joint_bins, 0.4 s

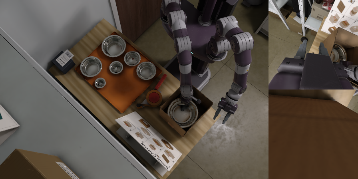R joints -53 63 15 66 18 27 113, 352 255 885, -1 22 -97, -97 -24 -5, 28. L joints 59 -6 55 105 -68 -35 33, 368 468 1096, 74 19 -65, 26 -97 1, 45. Torso joints 809. Base. Camera 853 399 2649, -17 -26 -95, -69 72 -7

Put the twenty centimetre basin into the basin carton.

128 130 127 126 126 129 131 70 128 127 128 128 128 128 128 121 128 128 128 128
